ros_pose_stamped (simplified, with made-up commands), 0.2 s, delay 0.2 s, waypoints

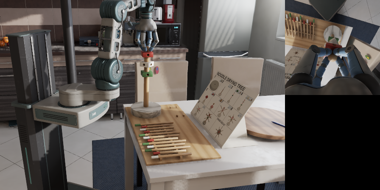R 269 387 1148, 1 0 -100, 0 100 0, 21, tips 0 -16 155, 16 0 155, 0 24 157, -24 0 157. Base. Camera 816 -1087 1439, -34 88 -34, 93 36 1
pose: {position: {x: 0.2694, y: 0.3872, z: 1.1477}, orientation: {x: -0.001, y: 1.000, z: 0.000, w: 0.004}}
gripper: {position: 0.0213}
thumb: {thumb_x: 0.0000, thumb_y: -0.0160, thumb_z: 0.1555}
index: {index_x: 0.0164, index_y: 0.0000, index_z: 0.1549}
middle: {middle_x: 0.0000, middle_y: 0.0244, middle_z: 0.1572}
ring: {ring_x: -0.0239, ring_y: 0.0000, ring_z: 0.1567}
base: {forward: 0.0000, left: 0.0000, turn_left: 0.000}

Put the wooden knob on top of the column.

pose: {position: {x: 0.2687, y: 0.3891, z: 1.1637}, orientation: {x: 0.000, y: 1.000, z: -0.001, w: 0.002}}
gripper: {position: 0.0066}
thumb: {thumb_x: 0.0000, thumb_y: 0.0051, thumb_z: 0.1425}
index: {index_x: -0.0128, index_y: 0.0000, index_z: 0.1345}
middle: {middle_x: 0.0000, middle_y: -0.0133, middle_z: 0.1332}
ring: {ring_x: 0.0115, ring_y: 0.0000, ring_z: 0.1341}
base: {forward: 0.0000, left: 0.0002, turn_left: 0.000}
